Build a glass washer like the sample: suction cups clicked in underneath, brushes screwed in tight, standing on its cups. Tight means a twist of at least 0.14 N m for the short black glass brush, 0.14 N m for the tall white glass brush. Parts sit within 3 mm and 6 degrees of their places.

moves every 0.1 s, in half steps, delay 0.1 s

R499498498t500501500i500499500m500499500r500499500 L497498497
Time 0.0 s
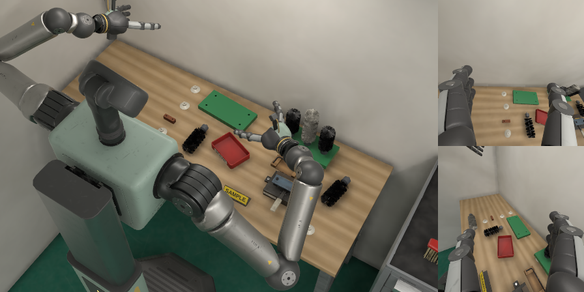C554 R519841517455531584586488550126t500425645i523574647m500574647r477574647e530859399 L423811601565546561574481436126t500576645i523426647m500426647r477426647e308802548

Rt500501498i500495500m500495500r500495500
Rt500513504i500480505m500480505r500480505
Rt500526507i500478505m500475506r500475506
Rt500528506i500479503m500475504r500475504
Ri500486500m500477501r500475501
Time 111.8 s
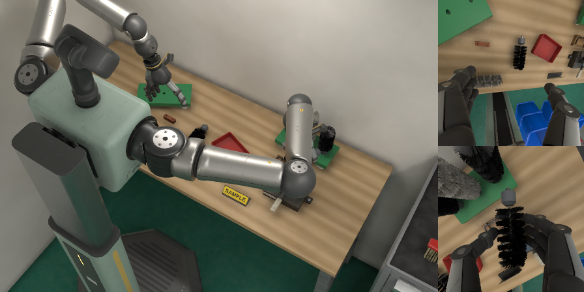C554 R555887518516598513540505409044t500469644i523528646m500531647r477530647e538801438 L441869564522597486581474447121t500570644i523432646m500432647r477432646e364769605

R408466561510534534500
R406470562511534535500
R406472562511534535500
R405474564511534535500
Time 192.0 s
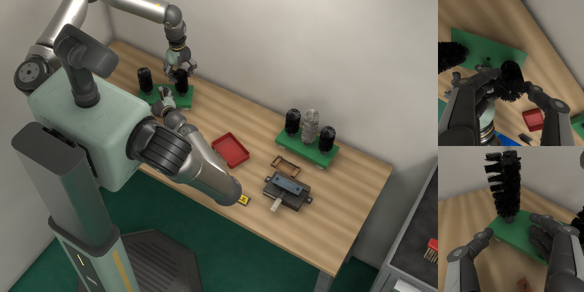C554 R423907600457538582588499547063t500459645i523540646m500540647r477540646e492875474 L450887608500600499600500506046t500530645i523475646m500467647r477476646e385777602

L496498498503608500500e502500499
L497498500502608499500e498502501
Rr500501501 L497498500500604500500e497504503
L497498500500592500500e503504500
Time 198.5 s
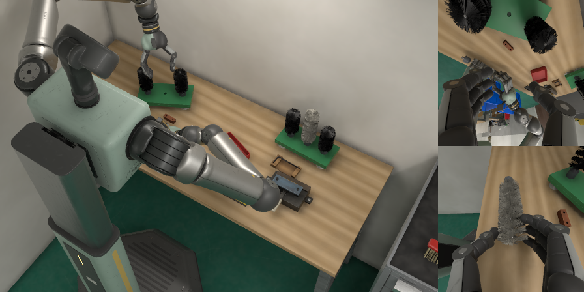C554 R429905549438566542548490587044t500470644i523525646m500532647r477529646e520855457 L433867596515589457597495523064t500542645i523460646m500459647r477460646e352782609

R503434557534446456500 L482514510465426527500
R502438558534446456500 L483518511463426528500e470538501
R501440561537446457500 L483522514462426529500
R503446560537446457500 L487526519462430529500
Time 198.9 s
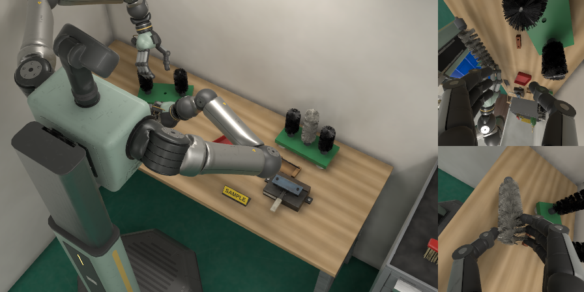C554 R430891562445575537502458591044t500470644i523525646m500532647r477529646e522847481 L430870598525580445568526569064t500542645i523460646m500459647r477460646e344791609

R504448561535446455500 L488528523460432530500
R503452563534446456500 L489532527459434532500
R503454563537444457500 L490536532460436533500
R503456563538444455500 L494540536457438533500
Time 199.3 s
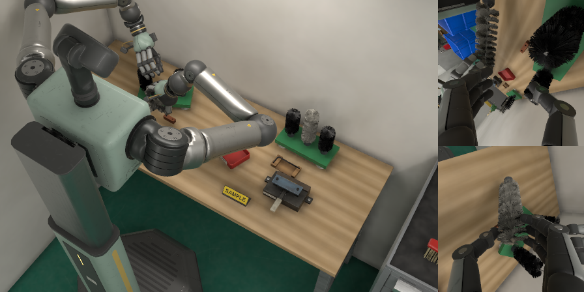C554 R431880576457582538451443566044t500470644i523525646m500532647r477529646e519835502 L428877604538569438518560578064t500542645i523460646m500459647r477460646e339801609

R504458561537446457500 L495542541457440533500
R505460563537444454500e481440552 L495548544457442533500
R505464563537444454500e482442544 L496552548459444532500
R504468564538444455500e486450533 L497556552457448530500
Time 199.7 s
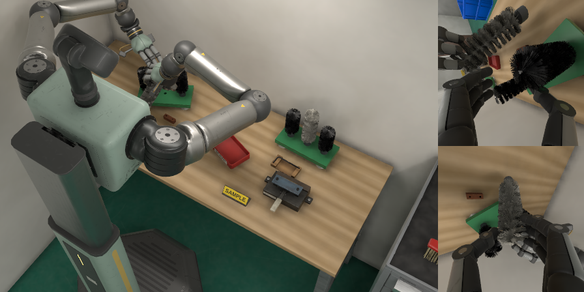C554 R432872591468583545414455522044t500470644i523525646m500532647r477529646e515822515 L427887614549560437470580552064t500542645i523460646m500459647r477460646e340811609

R505470563540442454500e486462524 L500556557459450529500
R506476560540442454500e487472519 L503560560460454528500e594534497
R506484557537446457500e490478513 L500560560464460525500e602534491
R504500546525464471500 L501544551476470518500e582536486
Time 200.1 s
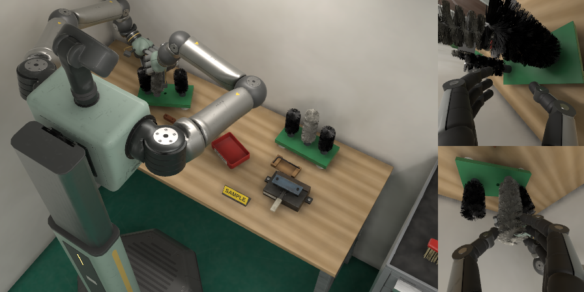C554 R433867605474579556404488473044t500470644i523525646m500532647r477529646e511813521 L427901627560551438440580508064t500542645i523460646m500460647r477460646e354819608

R501512530513484487500 L500528534486482511500e557534484
R500510513 L499512514494492505500e534522488
hold
hold
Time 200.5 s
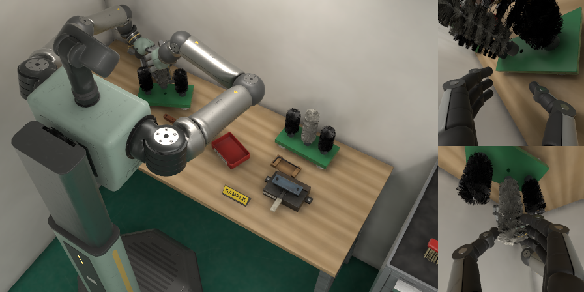C554 R433868612475576559408500462044t500470644i523525646m500532647r477529646e510812523 L427907634563549440434575493064t500542645i523460646m500460647r477460646e366825606

hold
R500498497500498500500
hold
L502496493
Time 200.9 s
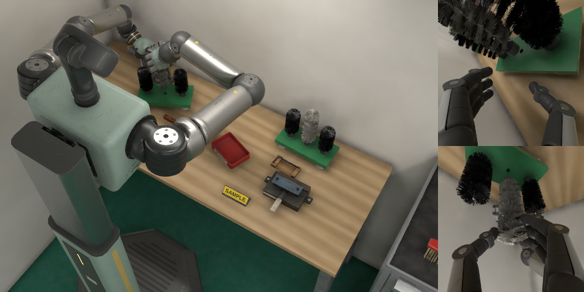C554 R433868612475577559408500461044t500470644i523525646m500532647r477529646e510813523 L427906634563549440434575493064t500542645i523460646m500460647r477460646e366825606

hold
hold
L501496494
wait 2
R503502485499500498500i500493498m500482496r500489498
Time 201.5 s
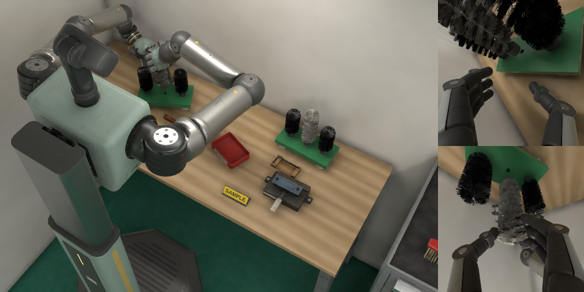C554 R433868612475577559408500461044t500470644i523525646m500532647r477529646e510812523 L427906634563549440435575493064t500542645i523460646m500460647r477460646e366825606

R505506478497500497500
R504510483
R502510490
R501508494
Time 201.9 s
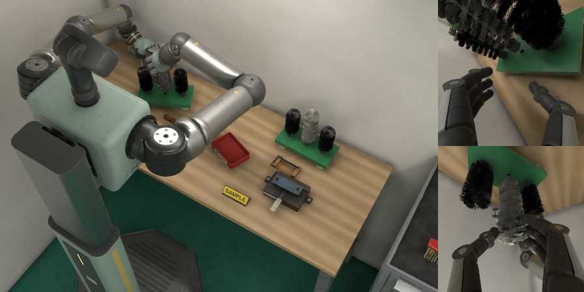C554 R434870609476578558408501461044t500470644i523524646m500532647r477529646e511813522 L427906634563549440435575493064t500542645i523460646m500460647r477460646e366825606

R500506497
R500506497
R500504497
R500504497
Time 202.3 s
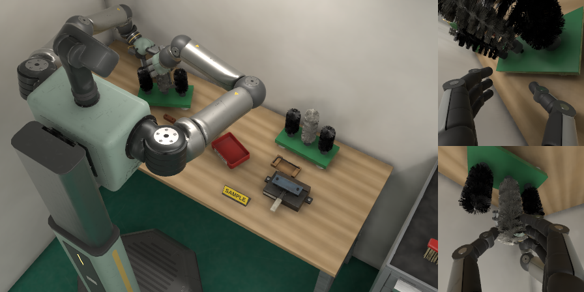C554 R434872609476578558408501461044t500470645i523524646m500532647r477529646e511814522 L427906634563549440435575493064t500542645i523460646m500460647r477460646e366825606

R500504497
R500504497
R500502497
hold
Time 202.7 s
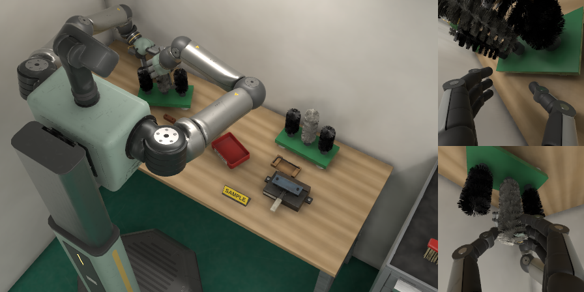C554 R434873609476578558408500461044t500470644i523524645m500532647r477529646e511815522 L427906634563549440435575493064t500542645i523460646m500460647r477460646e366825606

hold
R500504497t500510497i500497499m500491498r500495499 L500472487495496509500
Rt500499500i500499500m500499500r500499500 L502442477490494519500
Ri500501500m500501500r500501500 L501412470488494526500
R502502496 L501392463486494530500e443430519
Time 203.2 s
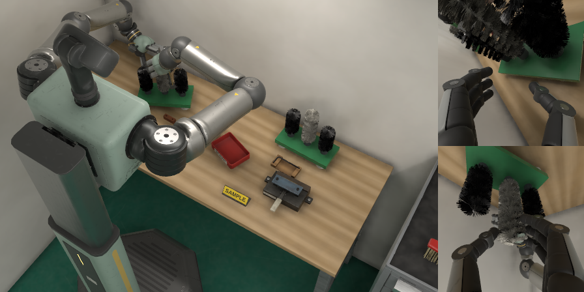C554 R433873609476577558408500461046t500469644i523524645m500532647r477529646e511815522 L427901632561552440430570489064t500542645i523460646m500460647r477460646e363820608

R502500496t500501500i500502500m500501500r500501500 L499380462487494534500e433416514
R502496493t500499500i500502500m500501500r500501500 L499380462488492536500e448410509
R503490479t500496500i500506500m500505500r500505500 L502382462490492535500e474408503
R508484462500500503500t500491500i500512501m500509500r500510500 L504382461491490536500e489402496
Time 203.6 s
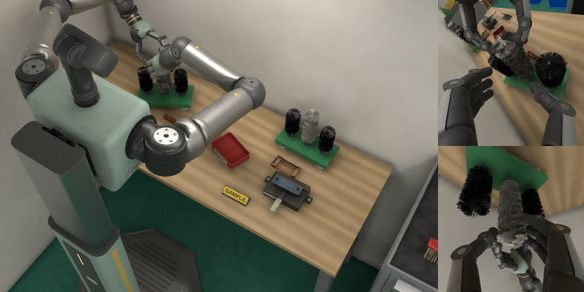C554 R434873609476578558408500461049t500468645i523526645m500534647r477530646e511815521 L427877626551560438416550480064t500542645i523460646m500460647r477460646e349804610

R512482443498498507500t500491500i500512501 L505384459496488539500e502398490
R517486429497494513500i500509501m500504500 L504384461499486543500e516390484
R520498424498490517500t500497500m500500499r500502500 L505388462503484544500e528386477
R525510430497490521500m500498500 L506394461508480548500e536384468
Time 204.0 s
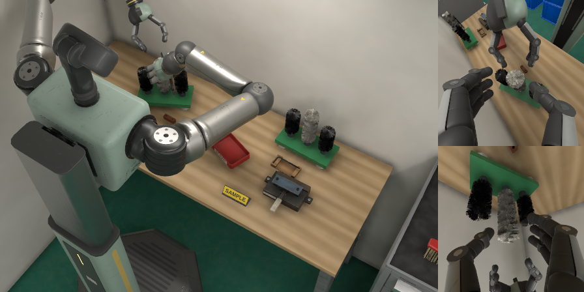C554 R436871598471577557409495459065t500460645i523538646m500542647r477539646e518815514 L427852618537571440407523471064t500542645i523460646m500460647r477460646e346781608

R530528442496488524500 L508410460517474551500e542394463
R533542455496488527500m500499500 L509432464526468554500e546404459
R534556472495488525500 L510474468535462549500e540438470
R535564492496488524500 L511514475543460542500e535474486
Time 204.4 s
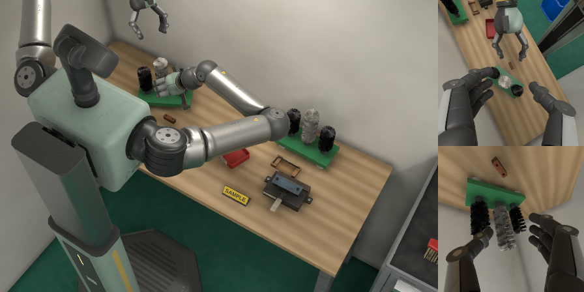C554 R442876585454572552415479452064t500459645i523539647m500540647r477540646e528823495 L428834611516588455412493454064t500542645i523460646m500460647r477460646e352759600

R530570509497490521500 L510558487544462531500e530504501
R528568521497492518500 L510584497542466520500e529520510
R521568529499492514500 L508604501535474510500e527534517
R514562533499494511500 L505604503524482504500e527542520
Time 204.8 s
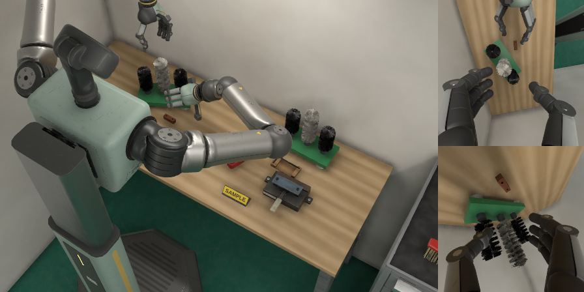C554 R449891586439565545423465447063t500459645i523539647m500540647r477540646e528831488 L431844609501599488431492428064t500542645i523460646m500460647r477460646e358757600

R505548527 L501586504513492500500e520538517
R495530519 L500556503504498499500
R495512509 L499526498
R497502500 L499506498
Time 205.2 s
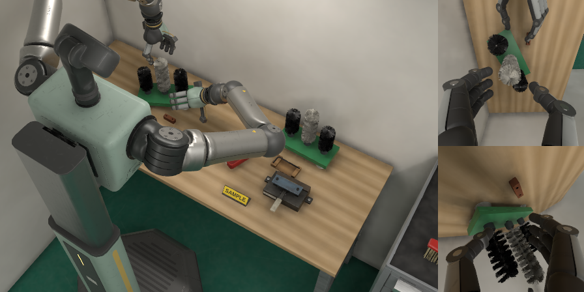C554 R450902592434562543427460445063t500459645i523539647m500540647r477540646e524836493 L432863610500600499437499423064t500542645i523460646m500460647r477460646e362764603

hold
hold
hold
hold
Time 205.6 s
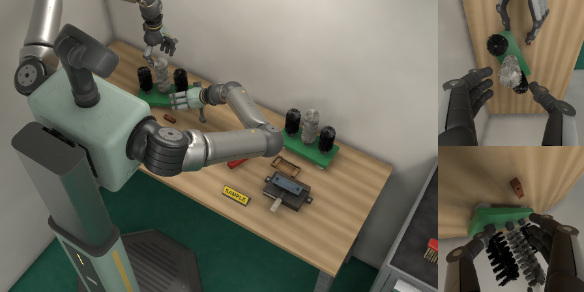C554 R450902593434562543426461445063t500459645i523539647m500540647r477540646e524836493 L432864610500600500437500423064t500542645i523460646m500460647r477460646e362765603

hold
R499498498 L497498500
hold
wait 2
R490508510500498500500 L499512498t500499500
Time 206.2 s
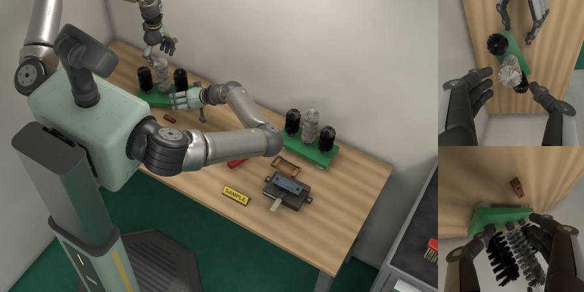C554 R450902593435562543426461445063t500459645i523539647m500540647r477540646e524836493 L431864610500600500437500422064t500542645i523460646m500460647r477460646e362765603

R481518521500496500500 L499526498t500494500i500503500m500503500r500503500
R484522516 L497532500t500499500i500501500m500501500r500501500
R494518505 L498530501t500495500i500503500m500503500r500503500
R499514498 L500528497t500501500i500501500m500501500r500501500
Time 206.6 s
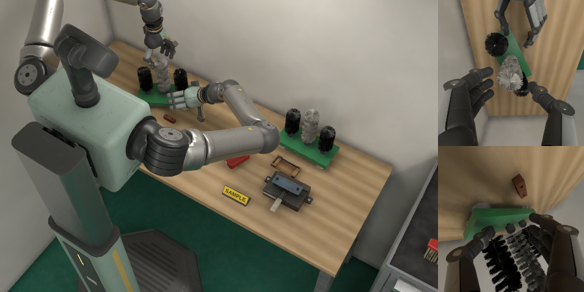C554 R448905596434562542428461444063t500459645i523539647m500540647r477540646e521838497 L431869611500600499437500422060t500539645i523461646m500461647r477462646e362768604

R500512497 L499526496
R499510496 L499520496
R499512496 L499512498
Rt500497501 L500506500
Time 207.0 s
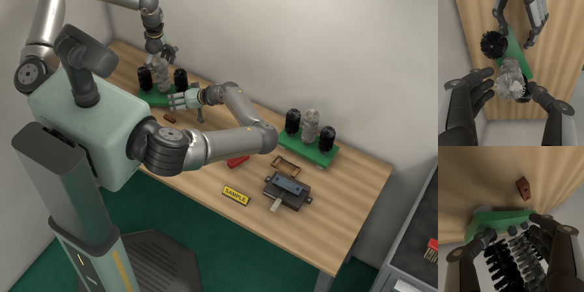C554 R448907596434562543427461443062t500460644i523539647m500540647r477540646e520839498 L431874610500600499437500422060t500539645i523462646m500462647r477462646e363771606

hold
hold
Rt500495501
Rt500494501 Lt500498500i500502500m500502500r500502500
Rt500493501 L497498500502502499500t500495500i500505500m500505500r500505500
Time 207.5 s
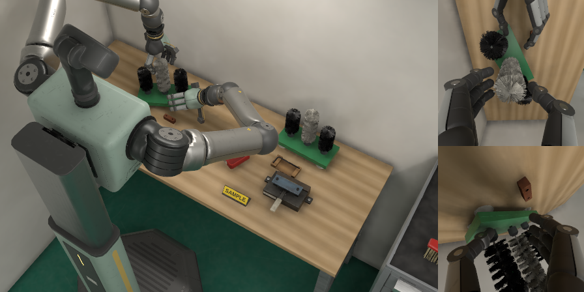C554 R448907596434562543427462443061t500461645i523539647m500540647r477540646e520839497 L431875610500600500437500422060t500539645i523462646m500462647r477462646e364772606

L497498500502506499500t500491500i500508500m500509500r500508500
Rt500493501 L499498498500508500500t500489500i500511500m500511500r500511500
Rt500492501 L499500498498510501500t500498500i500501500m500501500r500501500
L499500498500518500500t500496499i500500499m500503499r500500499
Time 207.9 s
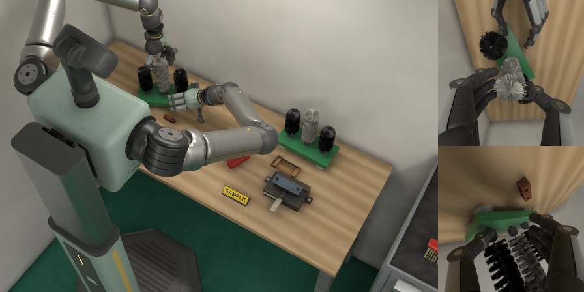C554 R448907596434562543427462443061t500461645i523539647m500540647r477540646e520839497 L431875610501600500433500425047t500532645i523471647m500467647r477471647e363772606

Rt500491501 L499500498500532500500t500491497i500502499m500506498r500502499e509490495
L500500500501564502500t500487497i500505499m500509498r500505499
Rt500491501 L500498500501594502500
Rt500490500 L500498500500606500500t500486497i500506499m500513498r500506499e504498499
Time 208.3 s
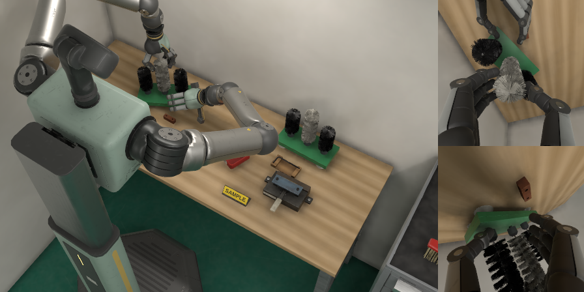C554 R448907596434562543427462443062t500460645i523539647m500540647r477540646e520839497 L431875610500600500411500454046t500530644i523473646m500467647r477473646e364770605

L500498500500608500500i500506499m500514497r500505499
L500498500501610502500t500486496i500506499m500515497e504506502
L502498499501612502500
Rt500490500 L500498500500610503500e506502501
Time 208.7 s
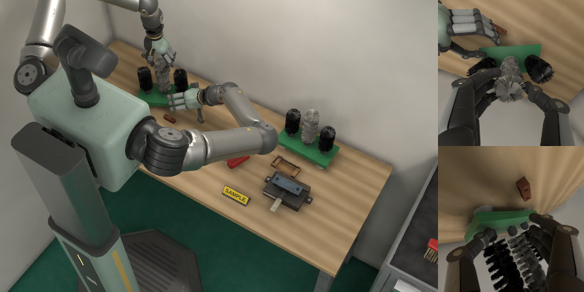C554 R447907596434562543427462443062t500460645i523539647m500540647r477540646e520839497 L431876611500600500406500533045t500530644i523474646m500467647r477475645e364769605

Rt500489501 L499498498501612502500
L500498497501610502500e504500499
L499498498501610502500e504508502
L499498498500608503500
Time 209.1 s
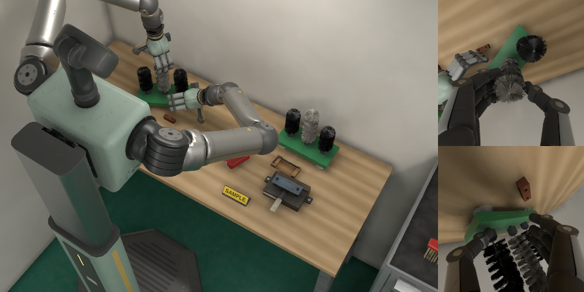C554 R447907596434562543427462443063t500459645i523539647m500540647r477540646e520839497 L432876611500600500461500592045t500530644i523474646m500467647r477475645e364769605

Rt500489500 L499498498501610502500e506504501
Rt500488500 L499498498501610502500
L499498498501610502500e503502500
L499498498501610502500
